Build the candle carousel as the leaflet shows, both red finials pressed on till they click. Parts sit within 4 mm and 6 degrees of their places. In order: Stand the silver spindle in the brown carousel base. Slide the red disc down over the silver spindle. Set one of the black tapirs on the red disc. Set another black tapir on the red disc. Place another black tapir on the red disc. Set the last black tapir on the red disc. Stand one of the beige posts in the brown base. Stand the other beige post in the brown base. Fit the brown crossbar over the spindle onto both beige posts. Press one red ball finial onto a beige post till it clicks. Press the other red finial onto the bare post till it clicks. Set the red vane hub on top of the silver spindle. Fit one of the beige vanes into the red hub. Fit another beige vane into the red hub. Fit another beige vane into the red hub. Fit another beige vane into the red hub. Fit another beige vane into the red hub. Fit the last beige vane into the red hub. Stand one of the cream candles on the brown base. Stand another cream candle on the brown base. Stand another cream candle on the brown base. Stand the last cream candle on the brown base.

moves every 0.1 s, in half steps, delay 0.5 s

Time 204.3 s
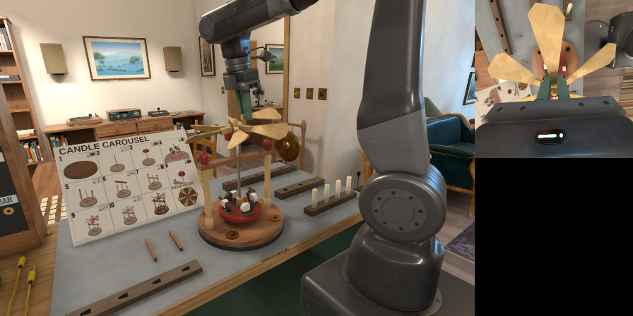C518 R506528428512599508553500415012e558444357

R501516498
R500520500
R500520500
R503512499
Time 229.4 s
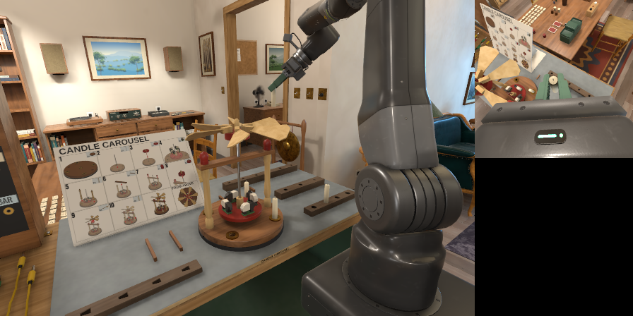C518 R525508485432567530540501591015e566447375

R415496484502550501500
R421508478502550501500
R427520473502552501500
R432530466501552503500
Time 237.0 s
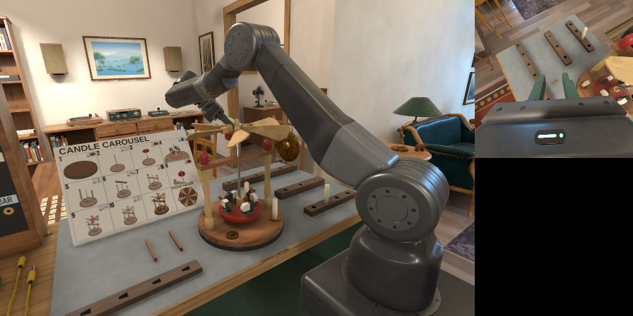C518 R503548482569573499499499400033e514483410

R583556458504546505500
R579556453503540502500
R578556452503534502500
R577554449502528504500
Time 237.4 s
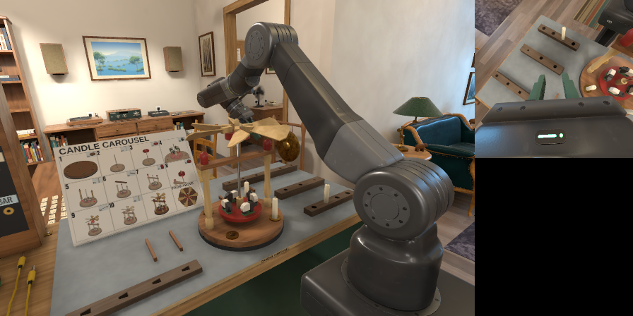C518 R525557479557577471456499410033e527481417

R578552445502524504500
R579548443503520502500
R580544444502514501500
R573534452502508501500
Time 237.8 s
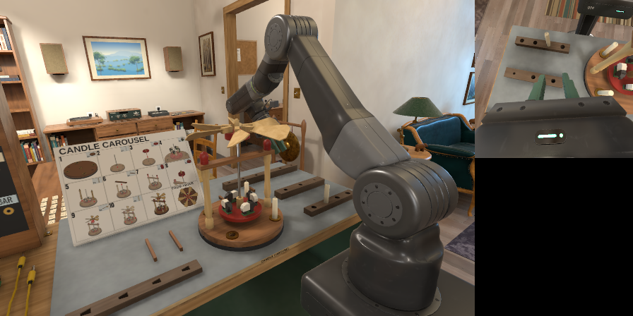C518 R543570470542579456428500430033e538476419

R558522461501504498500
R538512474
R515504488500500500500
hold
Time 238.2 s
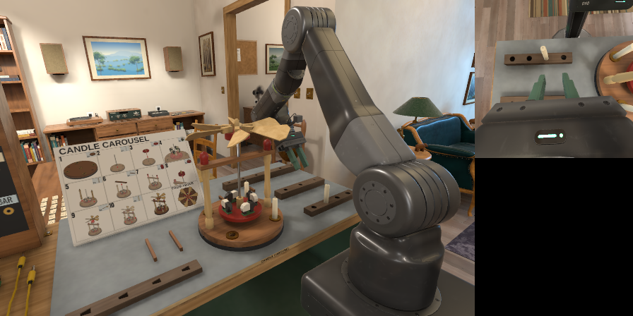C518 R560582458532581450417499444033e548473418

hold
hold
hold
R499500497
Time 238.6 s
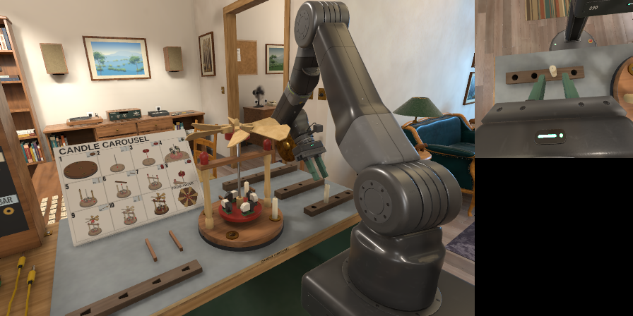C518 R571586451531581450415499447033e553471418

R498500496
hold
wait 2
R507514488501498498500
R513530480
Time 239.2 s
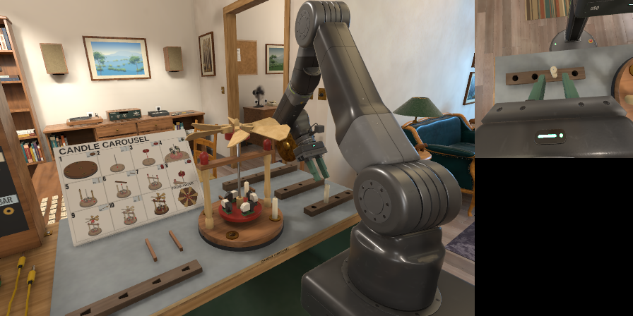C518 R571587451531581450415499447033e552471418

R515536476503500499500
R515534476
R511528479
R507520485500500500467
hold
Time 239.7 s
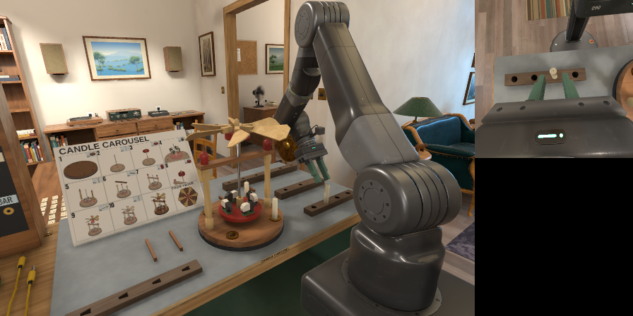C518 R572590449532581450416500446033e552472419

hold
hold
hold
hold
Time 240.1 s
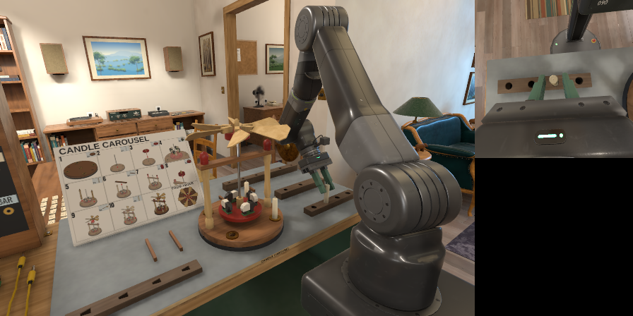C518 R575596445532581451416500446033e553474421

R501496498
R501480498
R500462496
R499446494
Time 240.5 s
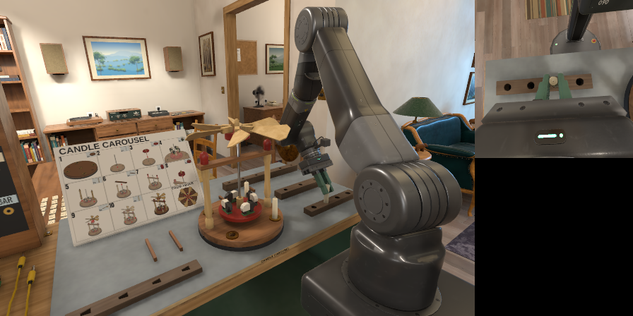C518 R575597445532581451416500446015e553474421

R500438493
R500422481500496500500
R499406468500494500500
R495400456500490500500
R492404450498486499500
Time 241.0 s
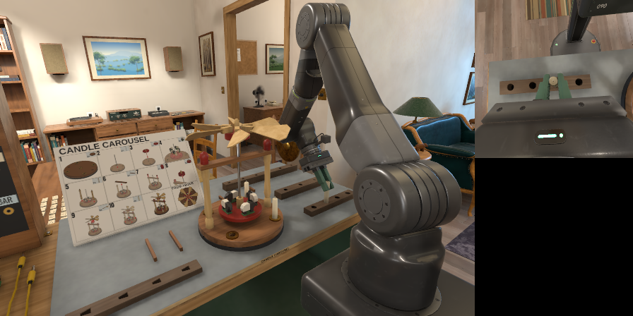C518 R575591445532581451416500446015e554469416

R486410444498482499500
R479414439498480499500
R474420433498476499500
R468428430500472500500
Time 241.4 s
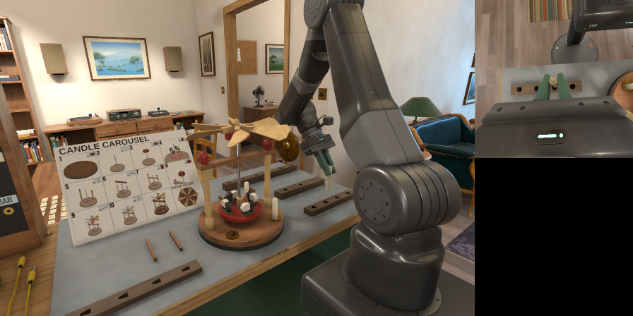C518 R575573440533581453418501443015e556458400

R462436429500468500500
R456442427498466499500
R450452426497462501500
R443460426499456502500
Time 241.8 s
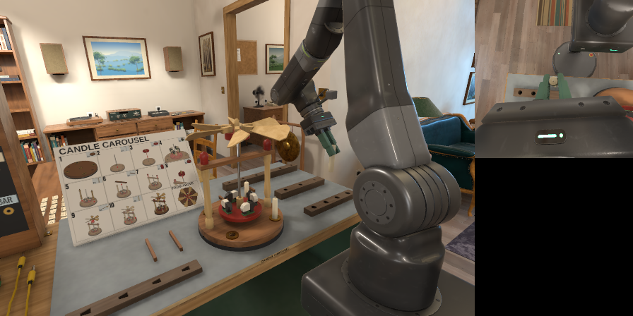C518 R571553428541581458427501432015e558448378

R435472428500452500500
R429482429498452499500
R423494435497450501500
R420504440497448501500
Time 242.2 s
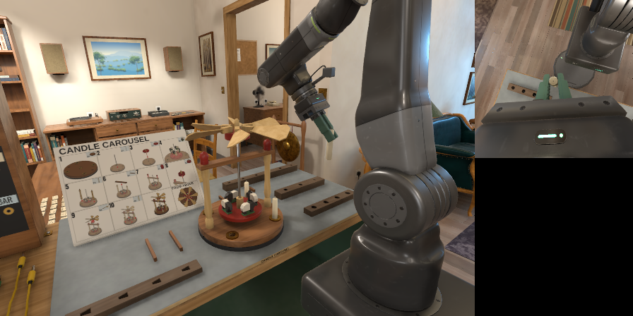C518 R562539412550581470447501415015e564443356

R415514444497448501500
R412524449499450502500
R410536455499452502500
R408544463499452502500
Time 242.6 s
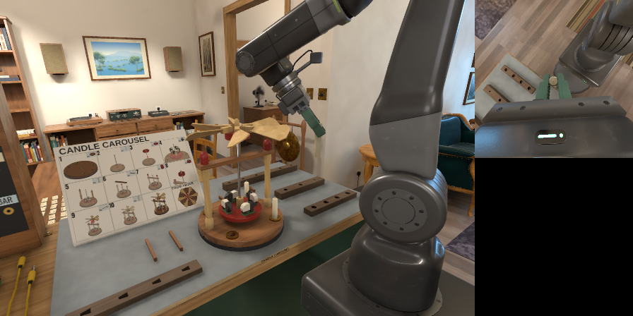C518 R547534396558581490481501402015e572443347

R407554472499456502500
R410562478497460501500
R412570489497464501500
R417576500499468502500
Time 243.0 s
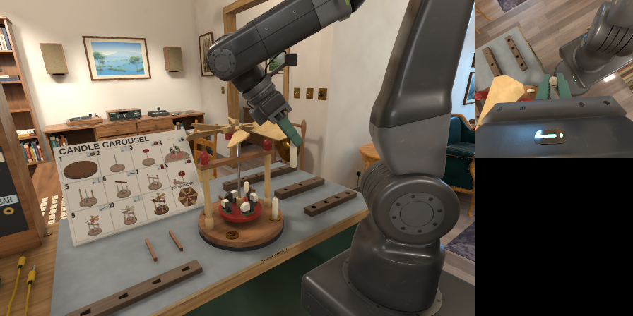C518 R529537384558580513521501402015e567443348

R424582511501472503500
R433586524499476502500
R445590538499480502500
R461590551499482502500
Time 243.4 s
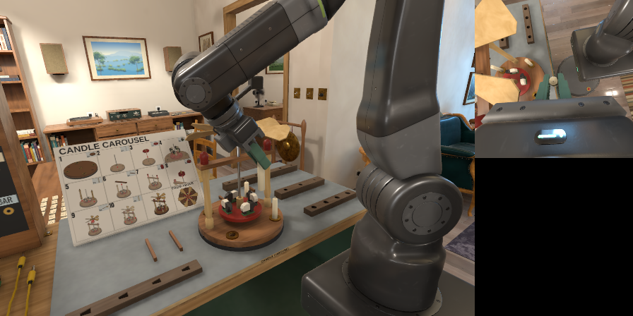C518 R509549378551580531551500414015e547446347

R485584561499486502500
R505572567501490503500
R522550559
R531528541500498500500
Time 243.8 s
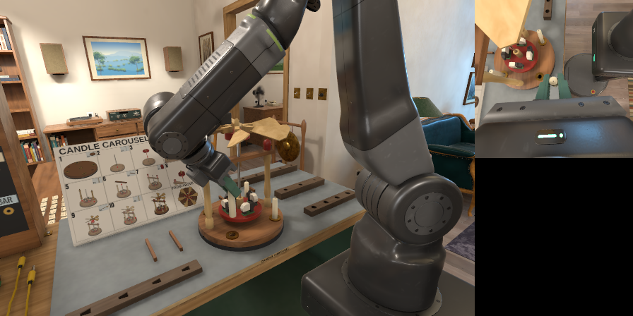C518 R494567382544580540567500426015e526453346

R522512521
R509504508
hold
hold
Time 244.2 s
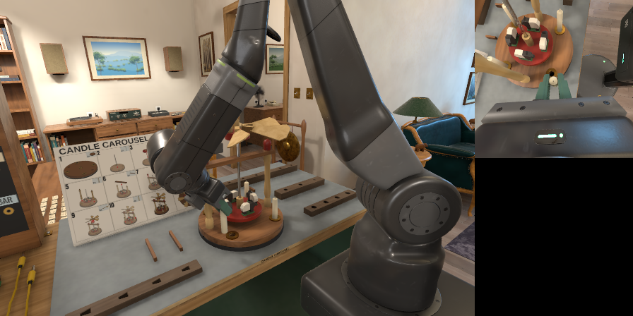C518 R491583394540581544574500432015e514459352

hold
hold
R503500502
R505500503
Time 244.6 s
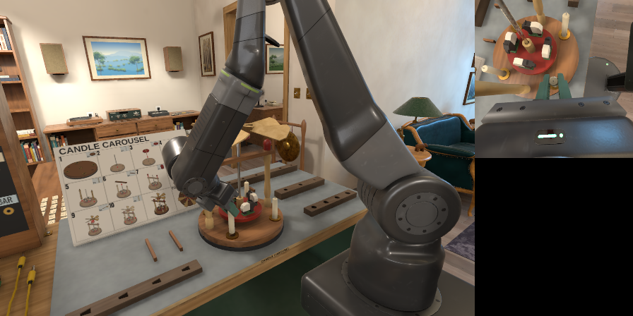C518 R495586399540581544574500433015e514460354

hold
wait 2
R499504502
R498510503499500502500
R501512503
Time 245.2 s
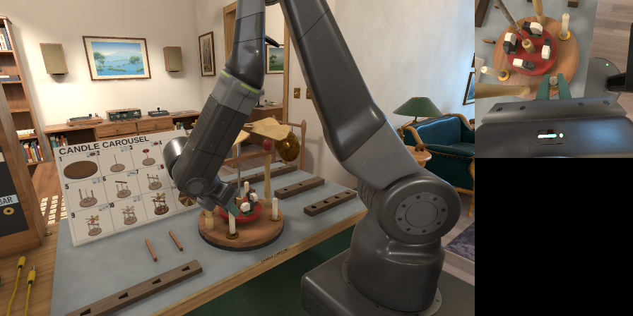C518 R495586399540581544574500433015e514460355

R502514501
R503516499
R503518499
R503520499
R502520501
